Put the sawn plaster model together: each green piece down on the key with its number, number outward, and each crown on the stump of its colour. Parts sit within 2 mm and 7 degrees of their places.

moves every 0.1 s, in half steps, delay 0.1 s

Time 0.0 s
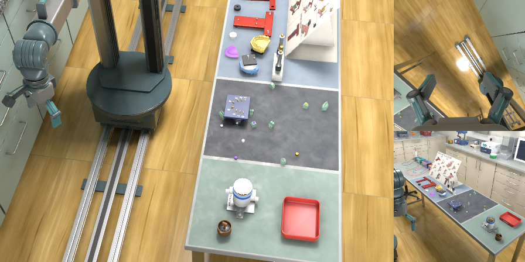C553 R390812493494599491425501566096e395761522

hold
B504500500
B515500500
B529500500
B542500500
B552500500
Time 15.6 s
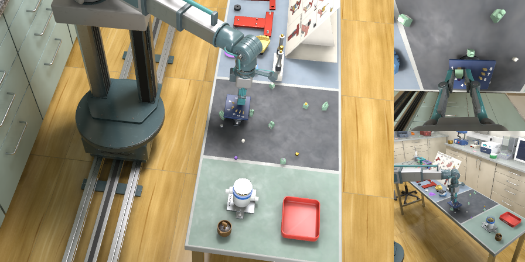C553 R535865553497600501491500400023e517808569

R503494500496500476500
R501494501496500473500
R500494500496500467500
R500494500496500465500
R500494500496500462500
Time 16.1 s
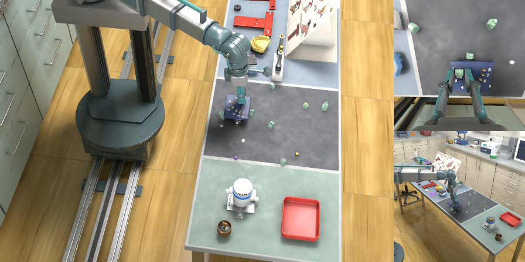C553 R536864553517599498491499400026e509807571

R503496500495502460500
R503496500494502459500
R500496500494502459500
R500496500495500457500
R500498500495500457500
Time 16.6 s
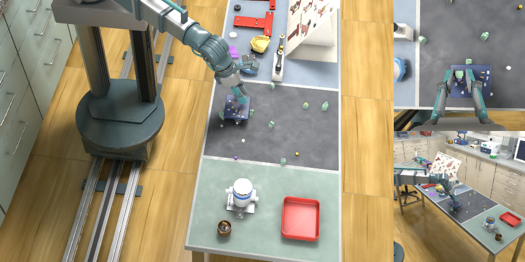C553 R536863553546589494490498400028e494810574

R501500499495500460500
R500502500495502463500
R500502500495502466500
R500502500496502467500
R501502501498500472500
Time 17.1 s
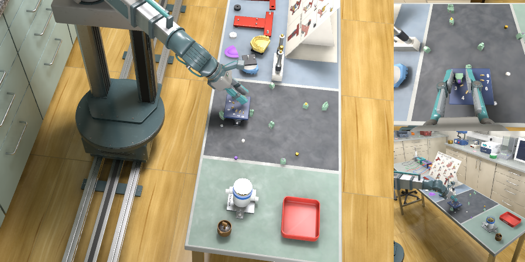C553 R536863553571570491489498401028e479820577

R500502500498500477500
R500500500497500486500
R500500500
R500500500
hold
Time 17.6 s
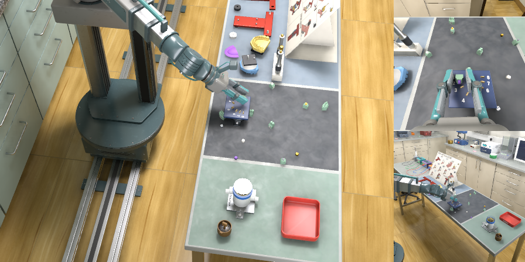C553 R536863553578562490489498401028e476824578

hold
R499502501499498499500
R496502501499498499488
R496502501499498499500
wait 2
R500500500500500500497
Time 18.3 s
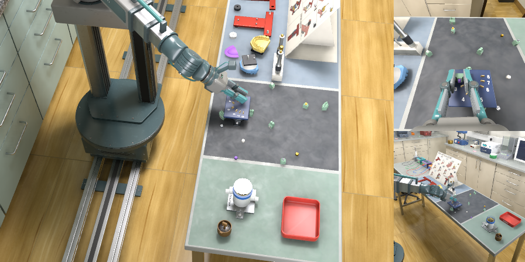C553 R536863554579561490490497401017e475824578

hold
hold
R500498500500500500496
R500494500500500500508
R500490500500500503500
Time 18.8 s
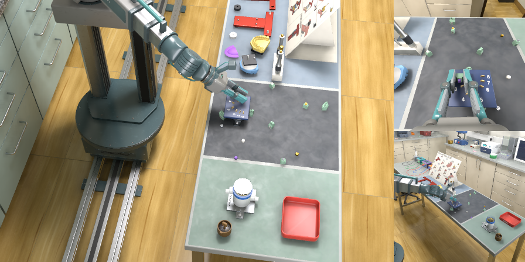C553 R536863554579561490490497401017e475824578

R501486499501500507500
R504486499502500517500
R506486500504500527500
R508492500505500537500
R507496499506500544500
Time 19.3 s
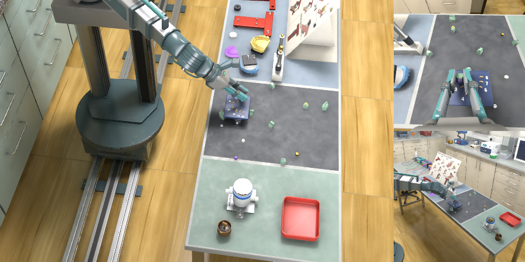C553 R536860554573568491490497401017e478819577

R507500496506502547500
R509500497506502547500
R509502497506502547500
R507504499506500547500
R507504499506500547500
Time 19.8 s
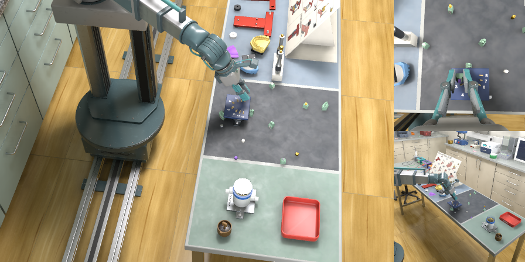C553 R538860553546589494490499401017e494809574

R507504499506500547500
R507506499506502547500
R507508499506502544500
R506506497504502535500
R504504499504500527500
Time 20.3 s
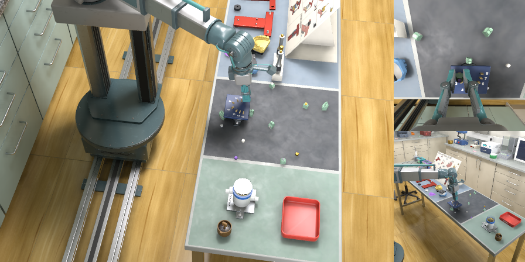C553 R540861553512599498490500401017e513805570

hold
R500500500501500507500
R500500500
hold
hold
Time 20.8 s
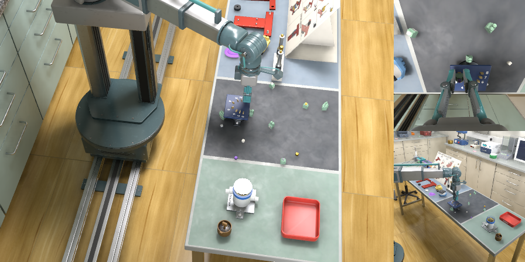C553 R540862553500600500489500401017e521805568

hold
R501500501
R503502500501500499500
hold
R501504501
R500508500
R500510500
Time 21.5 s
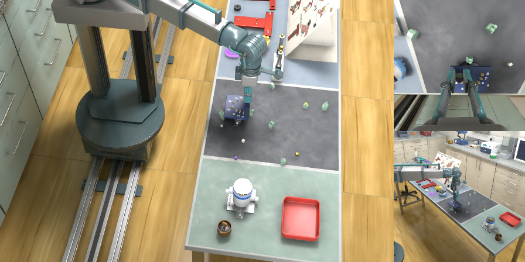C553 R540862553500600501489501401017e521805568

R500512500
R500512500
R500512500
R500508500
hold
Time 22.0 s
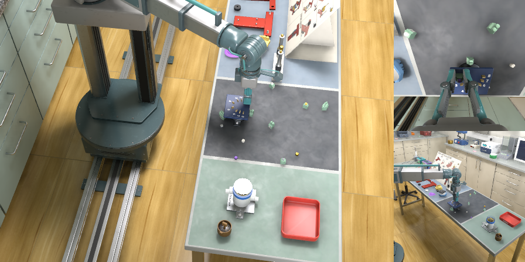C553 R540864553500600500489501401017e521807568

hold
R500506500500500500510
R500506500500500500506
hold
hold
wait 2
